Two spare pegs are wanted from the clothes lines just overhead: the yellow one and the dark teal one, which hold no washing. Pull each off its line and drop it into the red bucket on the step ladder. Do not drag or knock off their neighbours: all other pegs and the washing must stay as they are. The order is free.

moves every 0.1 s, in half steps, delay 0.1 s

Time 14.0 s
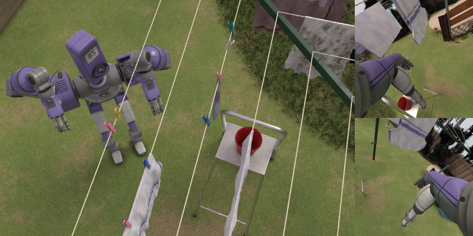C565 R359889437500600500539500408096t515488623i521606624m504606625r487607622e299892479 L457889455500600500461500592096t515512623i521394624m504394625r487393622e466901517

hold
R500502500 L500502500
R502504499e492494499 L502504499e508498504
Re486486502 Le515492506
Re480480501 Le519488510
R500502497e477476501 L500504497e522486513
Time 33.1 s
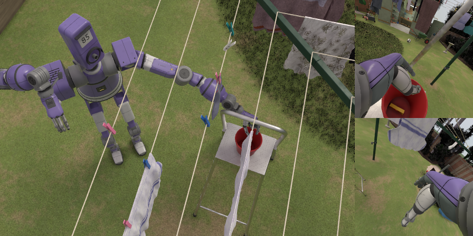C565 R359889437500600500539500408096t515488623i521606624m504606625r487607622e289880482 L586999466515558420402501482018t515477624i515430625m507457574r490460566e490961532

L524400491477496475500
L520398493475494476500
L516396494475494476500
L510396497477494475500
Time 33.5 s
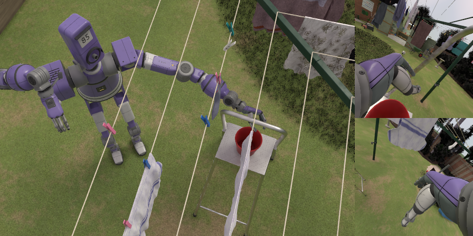C565 R359889437500600500539500408096t515488623i521606624m504606625r487607622e289880482 L592984464527540412404515477018t515477624i515430625m507457574r490460566e492956537

L506396498477494475500
L501394502477492475500
L498394501477492475500e504476515
L495394504475492474500
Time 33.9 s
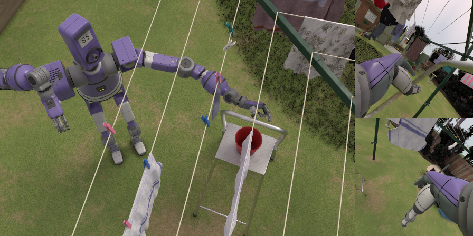C565 R359889437500600500539500408096t515488623i521606624m504606625r487607622e289880482 L594964463535522409408526470018t515477624i515430625m507457574r490460566e494952540

L490396503477494475500
L485398507475494476500
L482398510475492476500
L478396511475490476500
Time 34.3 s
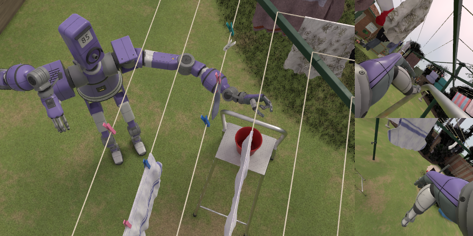C565 R359889437500600500539500408096t515488623i521606624m504606625r487607622e289880482 L593940464543499410416536460018t515477624i515430625m507457574r490460566e494948542

L475398513475490476500
L470400514476490478500e501482504
L466404515476490478500e501480502
L463404518476490478500
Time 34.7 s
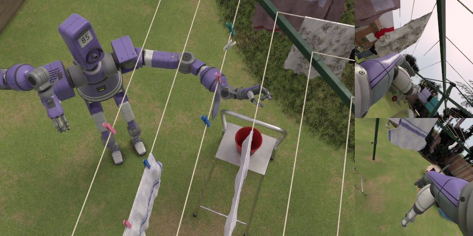C565 R359889437500600500539500408096t515488623i521606624m504606625r487607622e289880482 L588914468547472416427542445018t515477624i515430625m507457574r490460566e495945543

L460406518476490481500
L456406519476490481500
L453408521477490482500
L451410525477490482500
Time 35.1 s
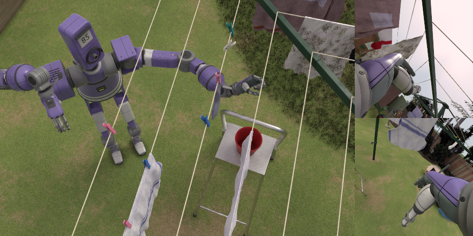C565 R359889437500600500539500408096t515488623i521606624m504606625r487607622e289880482 L579892472547451427439541433018t515477624i515430625m507457574r490460566e495942543

L449412527476488484500
L445414528476488484500e499480490
L441416526477488485500e498476494
L439420530477490488500
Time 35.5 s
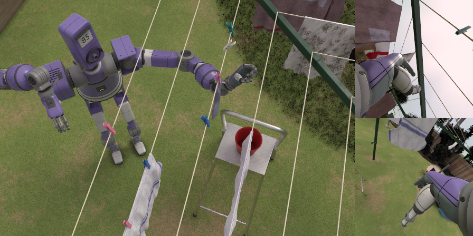C565 R359889437500600500539500408096t515488623i521606624m504606625r487607622e289880482 L568872478546434441450536421018t515477624i515430625m507457574r490460566e495939542

L438422531477490488500
L436424535477488488500
L434424537477488488500
L431428536477490491500
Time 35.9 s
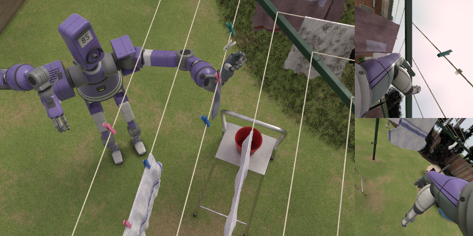C565 R359889437500600500539500408096t515488623i521606624m504606625r487607622e289880482 L554854486544421457460525412018t515477624i515430625m507457574r490460566e494935540

L431434536475490492500
L437440534476490494500
L445448531479490497500e492472481
L460460523481490503500
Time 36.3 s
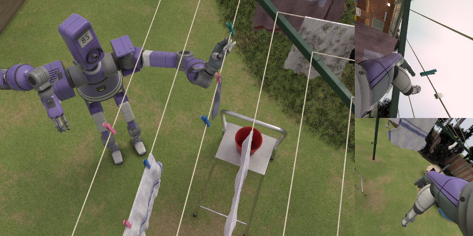C565 R359889437500600500539500408096t515488623i521606624m504606625r487607622e289880482 L539839495542413475468511406018t515477624i515430625m507457574r490460566e493930535

L473474515485490507500
L488488505492494506500
hold
hold
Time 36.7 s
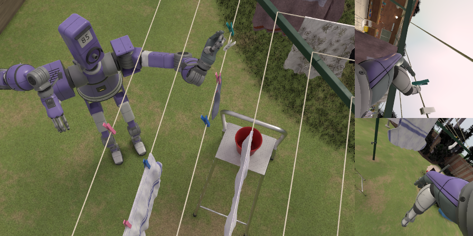C565 R359889437500600500539500408096t515488623i521606624m504606625r487607622e289880482 L533833499546412487474501404018t515477624i515430625m507457574r490460566e491926531

hold
L517478504t500498500i500502500
L532456507t500496500i500504500
L534448506t500496500
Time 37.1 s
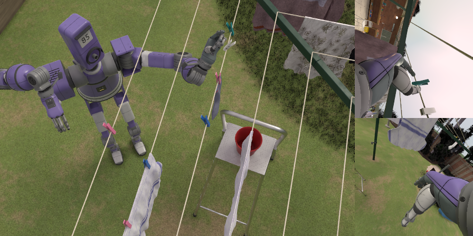C565 R359889437500600500539500408096t515488623i521606624m504606625r487607622e289880482 L534832499547412487474500403018t515477624i515430625m507457574r490460566e491925530

L530454501t500496500i500504500
L522466498t500496500i500504500
L512478498i500504500
L504490499t500497500i500504500
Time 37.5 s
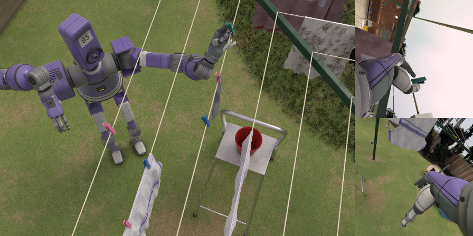C565 R359889437500600500539500408096t515488623i521606624m504606625r487607622e289880482 L541822500546412488474500403011t516472624i515435625m507457574r490460566e487916524

Lt499497500i500504500
Lt499497500i500504500
Lt499496500i500504500
Lt500496500i500504500
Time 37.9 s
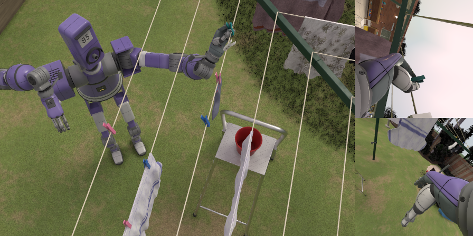C565 R359889437500600500539500408096t515488623i521606624m504606625r487607622e289880482 L541820500547412487474500403005t515468624i516440625m507457574r490460566e486915523

Lt500496500i500505500
Lt501500500i500501500
Lt502485495i503516494m500500498r500500499
Lt504469486i506530484m500500497r500500497
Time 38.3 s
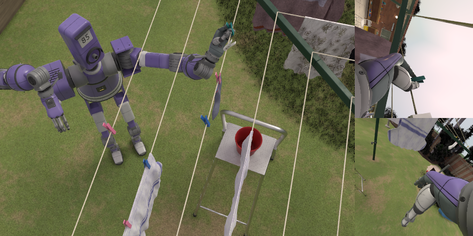C565 R359889437500600500539500408096t515488623i521606624m504606625r487607622e289880482 L541820500547412487474500403001t515466625i516442626m507457574r490460566e486915523

Lt506459477i509539474
L502500499m500500497r500500497
Li508538475m500500497r500500497
Lm500500497
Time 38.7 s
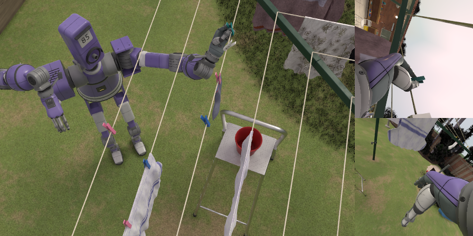C565 R359889437500600500539500408096t515488623i521606624m504606625r487607622e289880482 L541820500547412487474500403000t515463624i516445625m507457571r490460563e486915523

Lm500500497r500500497
L501500502
L501496502m500500497r500499497
L498490501
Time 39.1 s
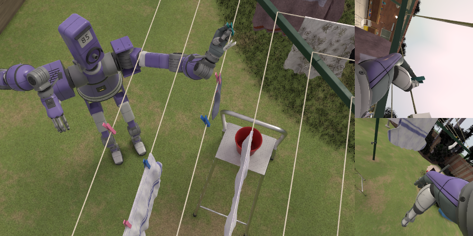C565 R359889437500600500539500408096t515488623i521606624m504606625r487607622e289880482 L541820499547412487474500403000t515463624i517445625m507457568r490460559e486915523

L494480502m500500497r500499498
L490472503
L483464504m500499498r500499499
L480466504
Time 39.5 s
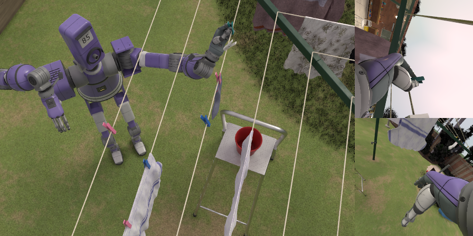C565 R360889437500600500539500408096t515488623i521606624m504606625r487607622e289880482 L541818500547413487474500403000t515463623i516444625m507456565r490458557e485913522

L483476504
L490488501
L497496500
hold
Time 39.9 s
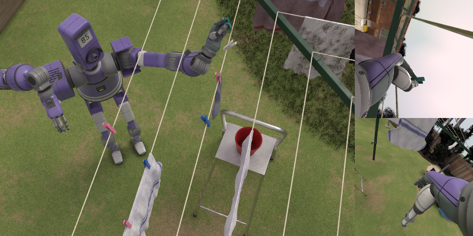C565 R359889437500600500539500408096t515488623i521606624m504606625r487607622e289880482 L537813501546412487474500403000t513462623i517445625m507455564r490457556e483910521

hold
hold
L490510503499500498500
L481522505497500497500e519522520
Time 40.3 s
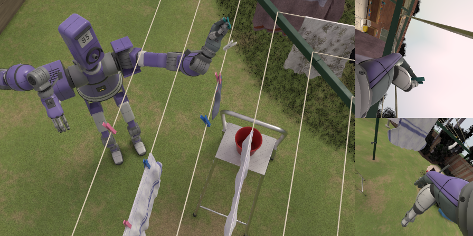C565 R359889437500600500539500408096t515488623i521606624m504606625r487607622e289880482 L537812501547412487474500403000t513462623i517445625m507455564r490457556e483910521

L489542499496500493500
L501560489497500490500
L519574476501500494500
L537578469506500501500t509461478m500499499
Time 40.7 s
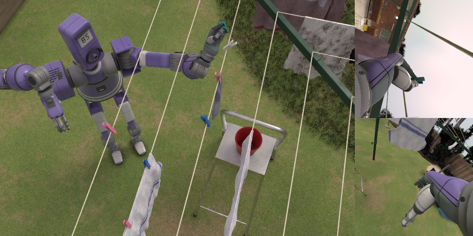C565 R359889437500600500539500408096t515488623i521606624m504606625r487607622e289880482 L535821500542410489474499403000t513462623i517445625m507455564r490457556e487917525

L547580466509502505500
L554580465512504508500e512532514
L557576465515506508500
L563574466516508510500
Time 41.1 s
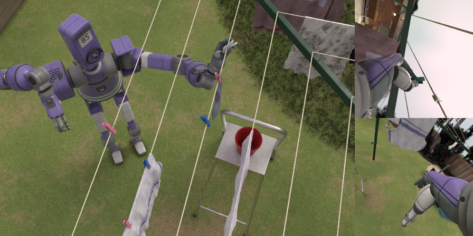C565 R359889437500600500539500408096t515488623i521606624m504606625r487607622e289880482 L544838493545412482472505404000t514462623i517444625m507454563r490457556e490926527

L566574463517510514500
L566572466518510516500
L564570470520512515500
L565570472521512516500
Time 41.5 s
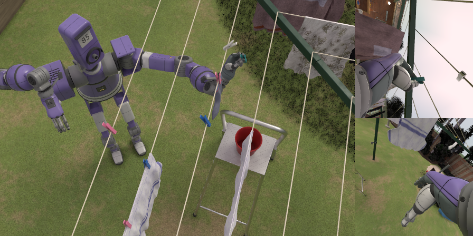C565 R359889437500600500539500408096t515488623i521606624m504606625r487607622e289880482 L559855485551420469465514407000t514462623i517444625m507454563r490457556e492932529

L565574475521514519500
L562576474521514519500e506516516
L560580476521514519500e504514517
L559582480521514519500
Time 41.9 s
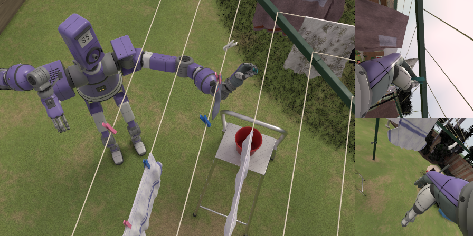C565 R359889437500600500539500408096t515488623i521606624m504606625r487607622e289880482 L572871478556432452454523414000t514462623i517445625m507454563r490457556e493937531

L554584481522516520500
L549584480522516520500
L546590483524516519500t509461477
L540590485521516519500
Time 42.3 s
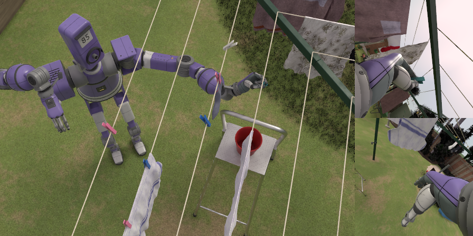C565 R359889437500600500539500408096t515488623i521606624m504606625r487607622e289880482 L585890473558450436441528425000t514462623i517445625m507454563r490457556e494941535

L534592485521516519500
L532596486522516520500e503510516
L525594487519516520500
L521596488519514520500
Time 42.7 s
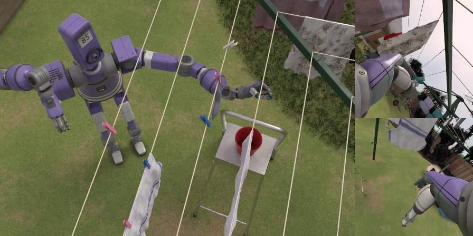C565 R359889437500600500539500408096t515488623i521606624m504606625r487607622e289880482 L592911469555469422428530437000t514462623i517444625m507454563r490457556e494944538

L517598489521514519500
L512598490519514520500
L509602492521514522500
L506598492519512520500
